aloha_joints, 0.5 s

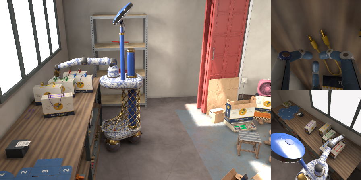R joints -19 77 -39 39 49 62 -148, 750 114 26, 20 12 -97, -75 65 -7, 20, tips 0 -18 132, 16 9 133, -16 9 132. Torso joints 572. Base. Camera -55 2855 1039, -5 -93 -36, -100 6 -1
[-0.339, 1.343, -0.686, 0.682, 0.863, 1.085, -2.589, 0.14, 0.000, -0.018, 0.132, 0.016, 0.009, 0.133, -0.016, 0.009, 0.132, 0.572, 0.000, 0.000, 0.000]

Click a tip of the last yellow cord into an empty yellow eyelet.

[-0.326, 1.382, -0.666, 0.662, 0.867, 1.057, -2.591, 0.14, 0.000, -0.018, 0.132, 0.015, 0.009, 0.133, -0.016, 0.010, 0.133, 0.572, 0.000, 0.000, 0.000]
